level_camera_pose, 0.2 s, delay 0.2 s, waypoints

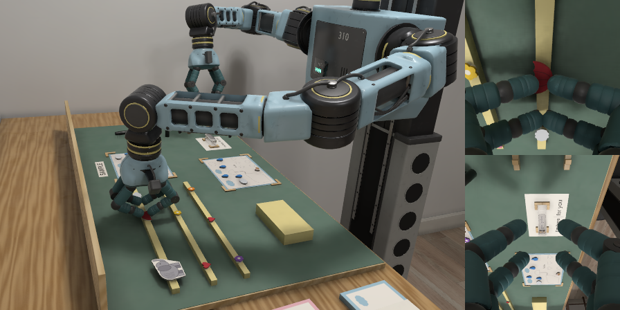R -59 319 1219, 10 97 -24, 93 0 38, 28, tips 19 -22 131, 19 22 131, -19 22 131, -19 -22 131. L -149 431 748, -5 99 13, -92 0 -38, 6, tips 19 11 109, 19 -11 109, -19 -6 108, -19 7 108. Base. Camera 451, 2 37 93, 100 -5 0
R485580555510597476593500538028t500500500i500500500m500500500r500500500 L463608437495599513408500462006t500500500i500500500m500500500r500500500 B500500500

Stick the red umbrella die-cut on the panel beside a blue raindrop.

Ri500501501 L469602447495599513408500462000t500498499i500505498m500501499r500498499
